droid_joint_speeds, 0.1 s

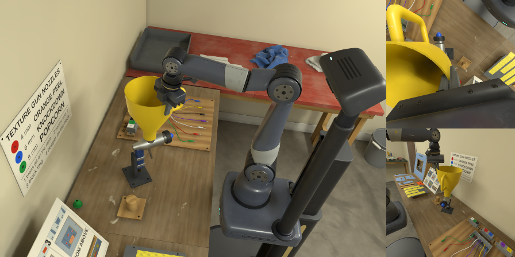R joints 9 7 79 -3 87 -59, 434 -69 422, 10 -7 -99, -76 63 -12, 1. Torso joints 592. Base. Camera 318 822 1186, 1 -73 -68, -99 -11 10

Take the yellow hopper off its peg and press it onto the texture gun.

[-0.01, 0.00, 0.05, 0.00, -0.05, 0.01, 1.00, 0.000, 0.000, 0.000, 0.00]
